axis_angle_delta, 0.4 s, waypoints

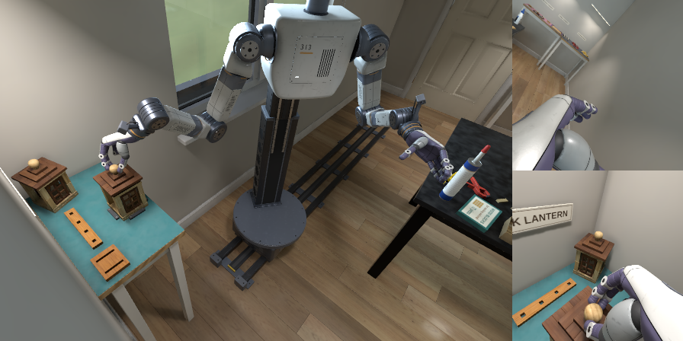R 282 -666 189, 32 -23 -92, -50 -87 5, 20, tips 15 28 124, 24 63 125, 6 63 125, -10 43 56, -22 42 51. L 528 206 319, 69 -71 -13, -72 -69 -1, 96, tips 15 12 123, 21 -106 124, 4 -106 125, -13 -107 122, -28 -104 102. Base. Camera 971 -423 815, -68 21 -70, 22 97 8

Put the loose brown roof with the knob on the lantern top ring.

right position: 0.0 0.0 -0.5; rotation: -0.47 0.21 -0.86 0.4; gripper: 0.5; thumb: 0.3 2.1 -0.7; index: -0.2 -1.2 -0.4; middle: 0.0 -0.9 -0.4; ring: 0.0 0.0 0.0; little: 0.1 -0.1 0.0
left position: 0.0 0.0 0.0
base: 0.0 0.0 0.0
